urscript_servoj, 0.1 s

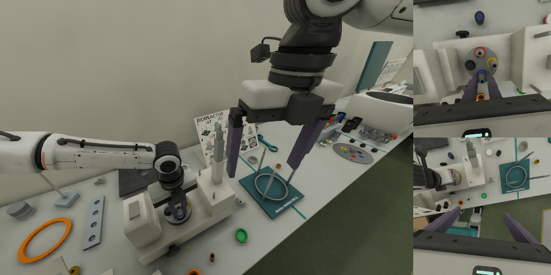R joints 132 43 -97 115 127 -97 72, 336 -162 1160, 0 0 -100, 0 -100 0, 128. L joints 97 18 -111 101 94 -71 103, 411 41 887, 0 0 -100, 37 -93 0, 24. Torso joints 388. Base. Head -9 35. Camera 157 -14 1374, 81 -13 -58, -16 -99 0
servoj([2.2962, 0.7560, -1.6867, 2.0077, 2.2106, -1.6977, 1.2625]) # right
rq_move(0) # right
servoj([1.7009, 0.3115, -1.9333, 1.7670, 1.6360, -1.2305, 1.7955]) # left
rq_move(208) # left
set_torso([0.388])
set_base([0.000, 0.000, 0.0000])
set_head([-0.1595, 0.6158])

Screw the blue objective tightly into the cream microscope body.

servoj([1.6919, 0.3100, -1.9376, 1.7640, 1.6273, -1.2240, 1.7963]) # left
rq_move(220) # left
set_base([0.000, 0.000, -0.0001])
